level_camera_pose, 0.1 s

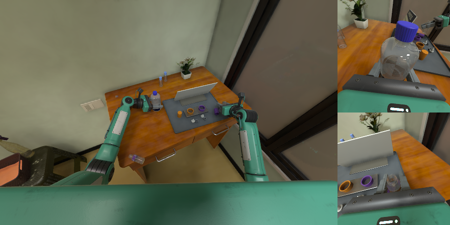R 335 589 530, -19 50 84, 98 0 22, 30. L -65 618 565, 86 37 36, 38 1 -92, 60. Base. Head -1 52. Camera 664, 0 79 62, 100 0 0
R584647383481550584598500522030 L484654391586537536538501408060 B500500500 E500500

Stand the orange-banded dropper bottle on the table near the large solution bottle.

R575639381472550582595500532026 L484655391586537536538501408055
